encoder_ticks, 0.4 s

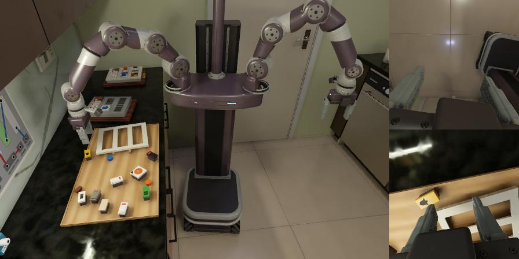R joints 56 38 22 79 -1 42 25, 310 -569 88, -1 0 -100, -99 -16 1, 59. L joints 70 14 31 100 0 35 -70, 180 525 138, 0 0 -100, 0 -100 0, 94. Torso joints 755. Base. Camera 1131 -27 770, -79 -6 -61, -6 100 -2
2691,2480,2299,2946,2041,2520,2333,59,2849,2203,2398,3190,2048,2450,1247,94,755,0,0,2048

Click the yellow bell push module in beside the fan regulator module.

2628,2556,2270,2864,2049,2557,2204,59,2850,2203,2399,3190,2048,2450,1246,94,755,0,0,2048
